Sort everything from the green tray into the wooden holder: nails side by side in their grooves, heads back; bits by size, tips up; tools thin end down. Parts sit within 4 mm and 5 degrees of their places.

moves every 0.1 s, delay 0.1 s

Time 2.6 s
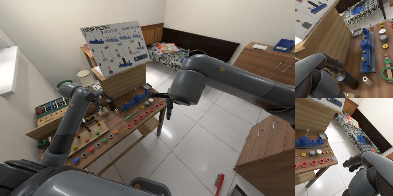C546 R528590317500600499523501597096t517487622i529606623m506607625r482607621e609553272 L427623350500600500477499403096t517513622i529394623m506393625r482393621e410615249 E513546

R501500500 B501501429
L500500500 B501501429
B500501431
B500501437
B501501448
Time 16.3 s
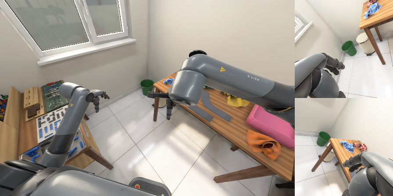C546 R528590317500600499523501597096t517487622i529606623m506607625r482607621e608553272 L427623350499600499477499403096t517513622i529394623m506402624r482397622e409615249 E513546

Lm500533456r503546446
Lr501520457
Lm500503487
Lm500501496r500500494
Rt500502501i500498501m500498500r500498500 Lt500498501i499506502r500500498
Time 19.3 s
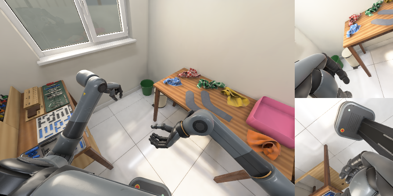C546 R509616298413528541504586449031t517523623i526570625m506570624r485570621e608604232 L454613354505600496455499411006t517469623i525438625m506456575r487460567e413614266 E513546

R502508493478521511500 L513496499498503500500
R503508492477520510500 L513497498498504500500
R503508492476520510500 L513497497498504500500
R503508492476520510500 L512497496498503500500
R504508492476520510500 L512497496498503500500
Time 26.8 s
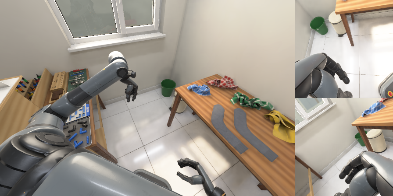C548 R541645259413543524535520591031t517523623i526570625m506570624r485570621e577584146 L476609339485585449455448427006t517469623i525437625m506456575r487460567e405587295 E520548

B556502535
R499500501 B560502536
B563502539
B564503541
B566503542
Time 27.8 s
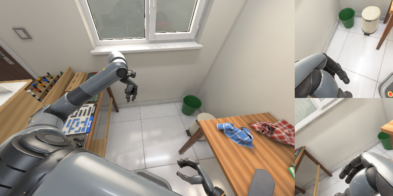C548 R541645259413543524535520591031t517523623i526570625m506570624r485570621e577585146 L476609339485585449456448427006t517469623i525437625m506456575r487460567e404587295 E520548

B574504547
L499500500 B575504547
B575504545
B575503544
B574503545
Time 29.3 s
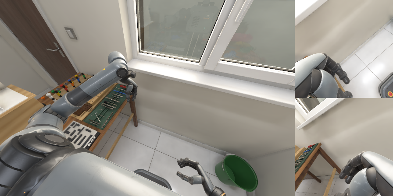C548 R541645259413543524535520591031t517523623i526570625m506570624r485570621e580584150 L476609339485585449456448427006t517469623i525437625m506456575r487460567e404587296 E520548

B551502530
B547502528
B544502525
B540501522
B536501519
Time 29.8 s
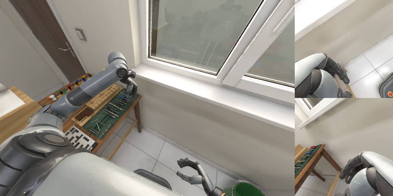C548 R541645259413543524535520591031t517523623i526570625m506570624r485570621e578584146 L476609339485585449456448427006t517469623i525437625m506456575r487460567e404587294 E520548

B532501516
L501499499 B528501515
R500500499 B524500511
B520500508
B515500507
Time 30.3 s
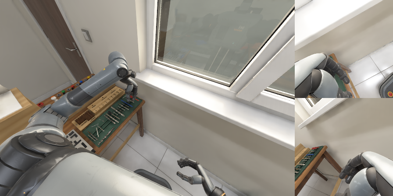C548 R541645259413543524535520591031t517523623i526570625m506570624r485570621e578584146 L476609339485585449456448427006t517469623i525437625m506456575r487460567e405587294 E520548

B510500506
B506500504
B503500505
B504500513
B510500526
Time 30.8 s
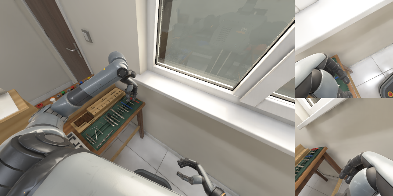C548 R541645259413543524535520591031t517523623i526570625m506570624r485570621e578585146 L476609339485585449456448427006t517469623i525437625m506456575r487460567e405587295 E520548

L499501501 B516501541
R500500503 B522501551
L499501502 B526501559
L499500501 B529502564
B530502569
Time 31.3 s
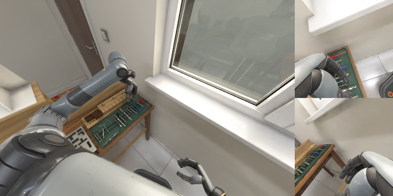C548 R541645259413543524535520591031t517523623i526570625m506570624r485570621e578585146 L476609339485585449456448427006t517469623i525437625m506456575r487460567e405587294 E520548

R499500500 B530502569
L499500500 B529502565
B526502561
B523501553
B518501542
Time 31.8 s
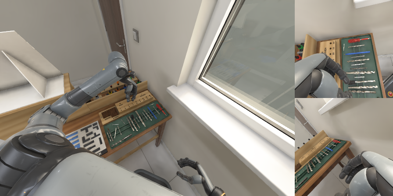C548 R541645259413543524535520591031t517523623i526570625m506570624r485570621e578585146 L476609339485585449456448427006t517469623i525437625m506456575r487460567e404587294 E520548

B512501530
L501499499 B506500516
R501499498 L502499498
hold
R500500499
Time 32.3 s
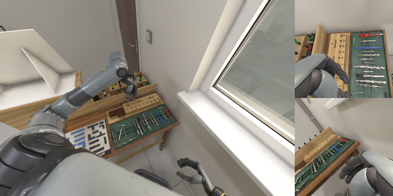C548 R541645259413543524535520591031t517523623i526570625m506570624r485570621e578584146 L476609339485585449456448427006t517469623i525437625m506456575r487460567e405587294 E520548

hold
hold
R500500500
hold
hold
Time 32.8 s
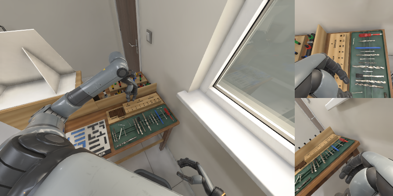C548 R541645259413543524535520591031t517523623i526570625m506570624r485570621e578584146 L476609339485585449456448427006t517469623i525437625m506456575r487460567e405587294 E520548

hold
R500500501
R499501504500500501500
R498502508501500502500e508506507
R497503515502500503500e513512513
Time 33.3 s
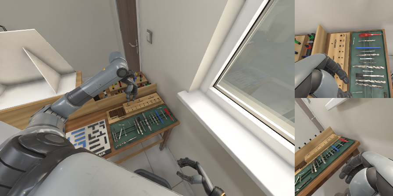C548 R541646260413543524535520591031t517523623i526570625m506570624r485570621e578585147 L476609339485585449456448427006t517469623i525437625m506456575r487460567e405587295 E520548

R496506522502499504500e511521518
R494507529502499506500
R493508534503500506500
R492508537503500507500
R492508536503500507500
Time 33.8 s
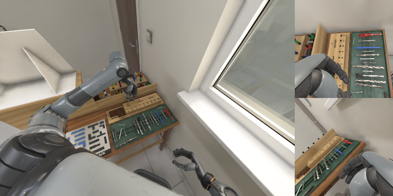C548 R538648273409533525532519593031t517523623i526570625m506570624r485570621e582597158 L476609339485585449456448427006t517469623i525437625m506456575r487460567e405587295 E520548

R493508535503500506500
R493508532503500506500
R494507527503500505500e488521524
R495505521502500504500e489515519
R497503514501500502500e494509513
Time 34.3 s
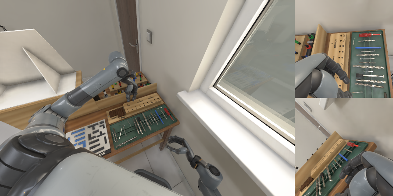C548 R534652291405520526529518594031t517523623i526570625m506570624r485570621e578612173 L476609339485585449456448427006t517469623i525437625m506456575r487460567e405587295 E520548

R498502508501500501500
hold
hold
hold
hold
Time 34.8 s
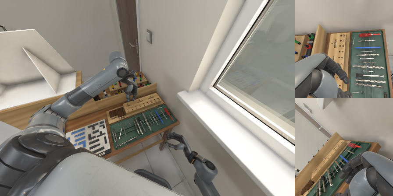C548 R533653296405517526529517594031t517523623i526570625m506570624r485570621e576615178 L476609339485585449456448427006t517469623i525437625m506456575r487460567e405587295 E520548

L502500500500501500500
L505500500501503500500e496489504
L508502500501504500500e491477507
L509503501501505500500e488467508
L506505501501505499500e487460507
L501507501500503499500e486454504
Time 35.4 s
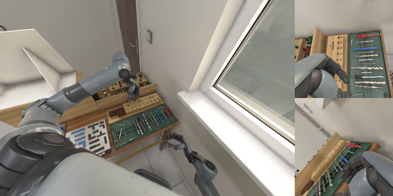C548 R533653296405518526529517594031t517523623i526570625m506570624r485570621e576615177 L479610339482585451452449429006t517469623i525437625m506456575r487460567e402578298 E520548

L494508502499500498500e487452500
L488507504499497497500e487451495
L483505505500495497500e487455491
L482502506500493497500e491463489
L485501505500493497500e493473489
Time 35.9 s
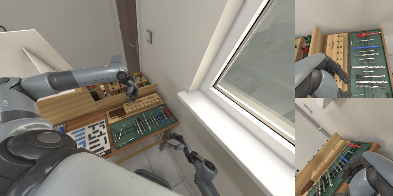C548 R533654296405517526529517594031t517523623i526570625m506570624r485570621e576615177 L475614341485586450451450429006t517469623i525437625m506456575r487460567e395553297 E520548

L490500504500495498500e495484492
L495500502500498499500e498491496
Le499498499
hold
hold
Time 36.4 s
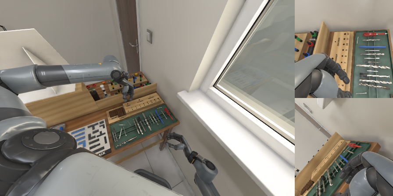C548 R533654296405518526529517594031t517523623i526570625m506570624r485570621e576615177 L471614342491586450454451425006t517469623i525437625m506456575r487460567e393545293 E520548

L503502499501502500500t500501500i500499500
L506503497501505501500t500502500i500498500
L510506496503512503500
L513510495505519504500i500499500
L516515493507526505500
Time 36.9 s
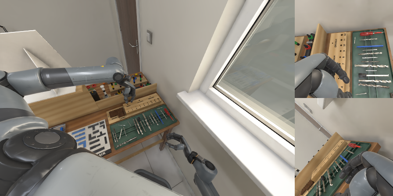C548 R533654296405518526529517594031t517523623i526570625m506570624r485570621e576615178 L472616342487586451451452428008t517470623i525436625m506456575r487460567e394548295 E520548

L517518492508530505500
L518519491509532504500
L517520491510532502500
L516521491510532501500
L515522490510532500500
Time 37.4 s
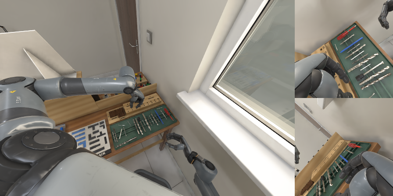C548 R533654296405518526529517594031t517523623i526570625m506570624r485570621e576615178 L481626338460590483420456459009t517471623i525436625m506456575r487460567e400558301 E520548

L514522491510532499500
L513523492510531498500e501509500
L512524492509531497500
L511523492508530496500
L509524493508529495500
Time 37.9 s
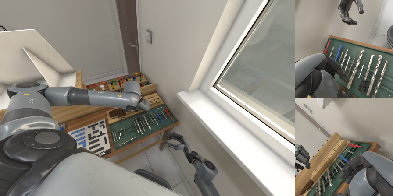C548 R533653296405518526529517594031t517523623i526570625m506570624r485570621e576615177 L489638335464590524408462505009t517471623i525436625m506456575r487460567e401564302 E520548

L507524494507527495500
L505521496505522495500
L503517498503516496500
L501514498502510498500
L500509499501504499500
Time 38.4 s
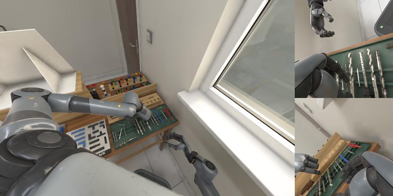C548 R533653296405518526529517594031t517523623i526570625m506570624r485570621e576615177 L493649333488588545415467542009t517471623i525436625m506456575r487460567e400568300 E520548

L500504500500501499500
L500501500
hold
hold
L501506500
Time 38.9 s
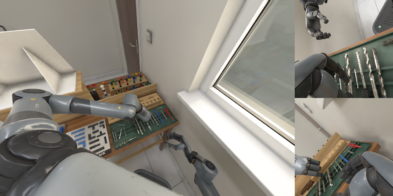C548 R533653296405518526529517594031t517523623i526570625m506570624r485570621e576615177 L494652333491588546417468545009t517471623i525436625m506456575r487460567e400569300 E520548

L501512500
L501514500
L501513500499500500500
L500509500
L500506499
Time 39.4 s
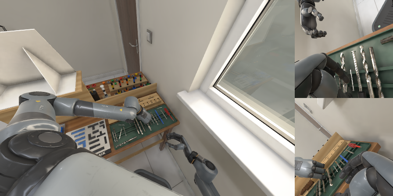C548 R533653296405518526529517594031t517523623i526570625m506570624r485570621e576615177 L494657333491588546417468545009t517471623i525436625m506456575r487460567e402573300 E520548

L498503499
L496501499
L494499498
L493499496
L494499496
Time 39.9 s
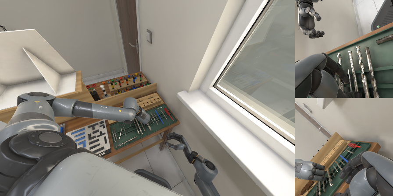C548 R533653296405518526529517594031t517523623i526570625m506570624r485570621e576615177 L492659332491589546417468545009t517471623i525436625m506456575r487460567e401573299 E520548

L495500498
L497500499
L498500499
hold
hold
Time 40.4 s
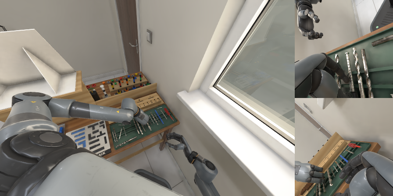C548 R533653296405518526529517594031t517523623i526570625m506570624r485570621e576615177 L490659331491589546417468545009t517471623i525436625m506456575r487460567e399571298 E520548

hold
hold
L501497499500501501500
L503494497500504502500
L504493497499510504500
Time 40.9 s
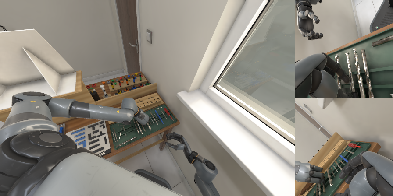C548 R533653296405518526529517594031t517523623i526570625m506570624r485570621e576615177 L490658331490589546418467546009t517471623i525436625m506456575r487460567e399571298 E520548

L505493497498516507500
L506493498497522511500
L506493497496526514500
L506493498496527516500
L506495498496527517500t500498500i500502500
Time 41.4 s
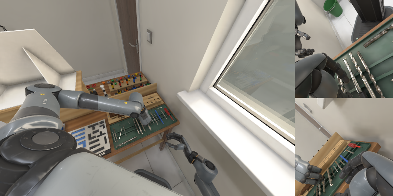C548 R533653296405518526529517594031t517523623i526570625m506570624r485570621e576615177 L493655329492589545443459571009t517471623i525436625m506456575r487460567e407568306 E520548

L507496498496528518500t501496500i500505499m500500499r500500499
L506496498496528518500t500499500i500502500m500500499r500500499
L506497499496528518500m500499500r500499500
L506498500496528518500t500501500m500500501r500500501
L506499500496529517500
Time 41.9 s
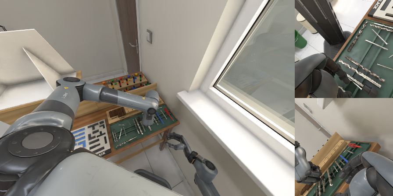C548 R533653296405518526529517594031t517523623i526570625m506570624r485570621e576615177 L496652328487589544502456590005t517469623i525439625m506456574r487460566e425569317 E520548

L505500500497529515500
L504502500498529513500e529499507
L503503501499528511500e523498505
L503504502500523507500
L502504502500518505500
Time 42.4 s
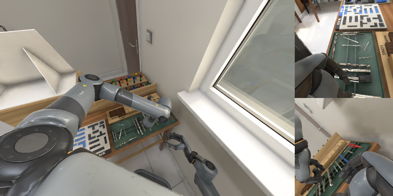C548 R533654296405518526529517594031t517523623i526570625m506570624r485570621e576615177 L499653329489588547563469572006t517470623i525438625m506456575r487460567e442570322 E520548

L500504502500512503500
L500504502500507501500
hold
L500500501501501500500
hold
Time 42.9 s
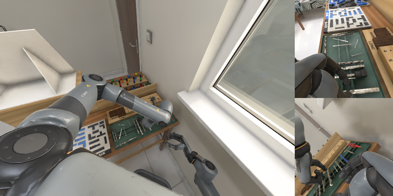C548 R533654296405518526529517594031t517523623i526570625m506570624r485570621e576615177 L499655330494587549575472560006t517470623i525438625m506456575r487460567e445570322 E520548

hold
L501506499499499500500
L502512498
L502515499499499500500
L502514499
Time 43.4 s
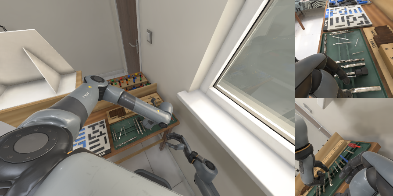C548 R533654296405518526529517594031t517523623i526570625m506570624r485570621e576615177 L500658330493587548574472561006t517470623i525438625m506456575r487460567e446571322 E520548

L501511499
L500506500
hold
L500501500500499500500t500498500i500503500
L500500500500497498500t500496500i500505500
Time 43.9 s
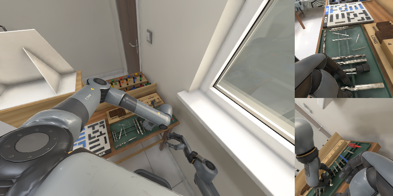C548 R533654296405518526529517594031t517523623i526570625m506570624r485570621e576615177 L500662330493588548574472561006t517469623i525438625m506456575r487460567e447574321 E520548

L500500500500495497500i500506500
L500499500500494496500t500496500i500506500
L500500500500494496500t500499500i500502499
L500500500500496498500t501492497i499509496m500500498r500500498
Lt502484495i499515493m500500497r500500497
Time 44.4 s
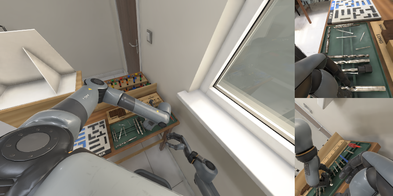C548 R533654296405518526529517594031t517523623i526570625m506570624r485570621e576615178 L500662329494588547566468568001t517467624i524443625m506456575r487460567e445574321 E520548

Lt503479492i499519491
Lt503481493m500500497r500500497
Lt504481493i498519491m500500497r500500497
Lm500500497r500500497
L500499500t506482493m500500497r500500497
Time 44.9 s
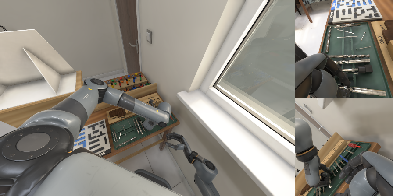C548 R533654296405518526529517594031t517523623i526570625m506570624r485570621e576615178 L500662330493588547566468568000t514464623i524445624m506456571r487460562e445574321 E520548

L499495501499499499500
L498490503498496498500m500500497r500500497
L499484508495491494500
L501480514492485491500m500500497r500499498
L505476521489481487500
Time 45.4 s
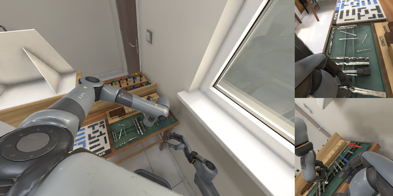C548 R533654296405517526529517594031t517523623i526570625m506570624r485570621e576615178 L500657332495591542556468576000t514464622i524445624m506456567r487460558e441572321 E520548

L508475526488478483500t507482493m500500497r500499499
L510476529488478479500
L511477530488479478500m500499499r500499499e483492497
L511478530489480477500
L512479531490481475500
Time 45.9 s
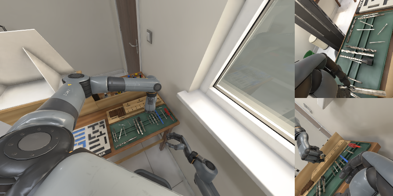C548 R533653296405518526529517594031t517523623i526570625m506570624r485570621e576615177 L506644346516596522511476597000t515465622i524445624m506456564r487458557e432567320 E520548

L511483531490481475500
L512485531491481475500
L512488531492482474500
L512490531492482473500
L513493530493481473500
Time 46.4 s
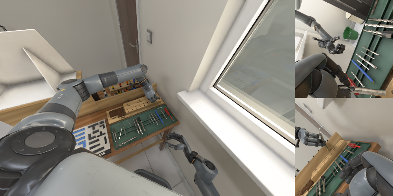C548 R533653296405518526529517594031t517523623i526570625m506570624r485570621e576615177 L514635363553583518469499595000t515465622i524445624m506455564r486458557e427572317 E520548

L513496530494481474500e504521493
L513499528495481475500e506522493
L512502526496481477500t507481493e507524491
L509505520498483481500
L507506515500487486500
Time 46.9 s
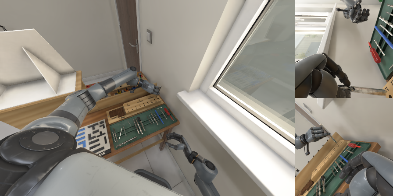C548 R533653296405518526529517594031t517523623i526570625m506570624r485570621e576615177 L521633380576555535443529577000t515465623i524445624m506455564r486458557e429583313 E520548

L504506509500492491500e507517492
L502504505500496496500e506513494
L501502502500498499500e502506496
hold
L500500499
